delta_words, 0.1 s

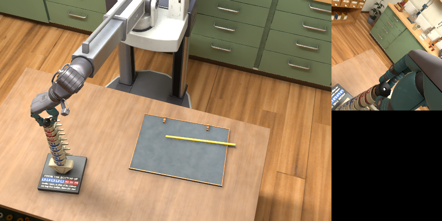R -388 1241 868, -1 100 0, -100 -1 -3, 21, tips 14 28 122, 24 64 123, 6 64 122, -8 29 66, -17 31 57. Base. Camera 1615, 2 80 60, 100 -3 0

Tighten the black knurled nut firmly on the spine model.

R up 1 ccw 21 open 1t500500500i500500500m500500500r500500500l500500500 B500500500
